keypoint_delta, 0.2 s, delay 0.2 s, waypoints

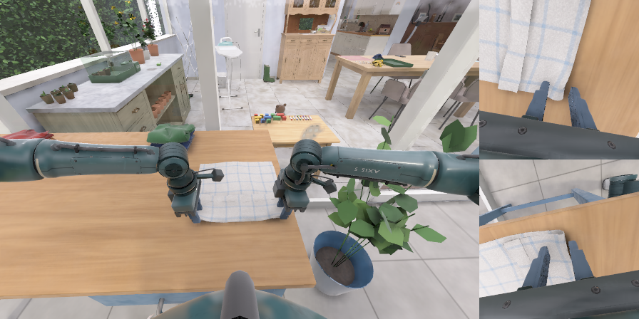R 128 447 313, -9 100 4, 5 4 -100, 30. L -124 448 301, 9 100 4, 3 4 -100, 30. Base. Head 0 39. Camera 1302, 0 63 78, 100 0 0

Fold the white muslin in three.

R500510498500501505500501494 L500510499500501496500501505 B500500500 E500500
